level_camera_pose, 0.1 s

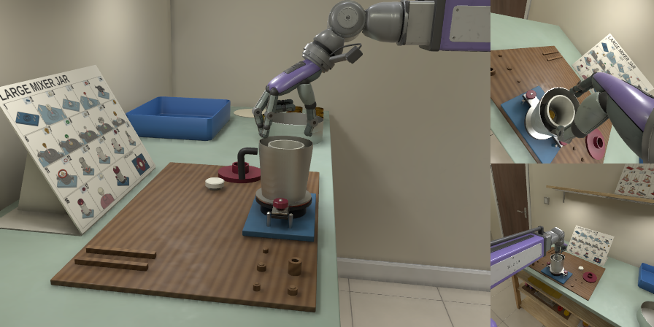R 83 218 925, 0 100 0, -98 0 -20, 73, tips 15 3 122, 24 91 123, 6 91 123, -8 31 77, -18 32 69. Base. Camera 406, 1 30 95, 100 -2 0
R521555481500600500402500480073t500500500i500500500m500500500r500500500l500500500 B500500500

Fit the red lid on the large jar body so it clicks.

R521554482500600500402500480072t500502500i500498500m500498500l500500501
